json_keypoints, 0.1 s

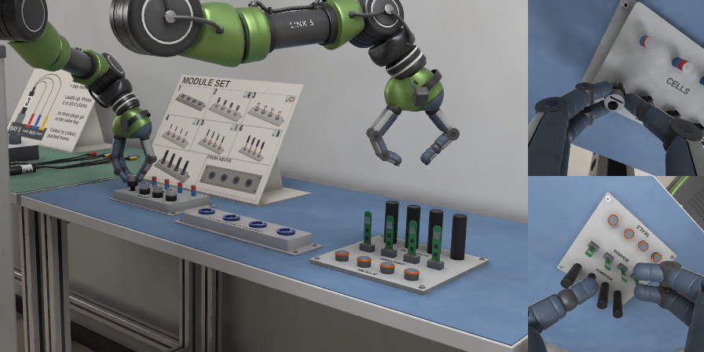R 471 -396 183, 0 0 -100, -71 71 0, 32, tips 0 -25 129, 12 24 131, -12 24 131. L 477 326 58, 0 0 -100, 43 -90 -1, 11, tips 0 16 145, 12 -12 147, -12 -13 147. Base. Camera -533 -1002 388, 72 66 -20, 68 -73 2
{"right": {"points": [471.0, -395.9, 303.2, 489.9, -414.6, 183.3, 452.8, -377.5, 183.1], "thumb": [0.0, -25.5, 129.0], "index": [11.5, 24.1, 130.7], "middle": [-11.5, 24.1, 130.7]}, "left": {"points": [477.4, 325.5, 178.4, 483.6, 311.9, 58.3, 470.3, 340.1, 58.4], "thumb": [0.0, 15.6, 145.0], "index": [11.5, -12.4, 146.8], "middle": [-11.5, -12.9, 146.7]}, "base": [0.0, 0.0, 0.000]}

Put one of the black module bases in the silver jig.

{"right": {"points": [471.0, -396.0, 303.2, 489.9, -414.8, 183.3, 452.7, -377.5, 183.1], "index": [11.5, 24.7, 130.6], "middle": [-11.5, 24.7, 130.6]}, "left": {"points": [477.0, 314.7, 205.7, 480.8, 306.1, 85.6, 472.3, 324.2, 85.7], "thumb": [0.0, 8.2, 142.2], "index": [11.5, -6.5, 144.6], "middle": [-11.5, -6.0, 144.5]}, "base": [0.1, 0.1, 0.000]}
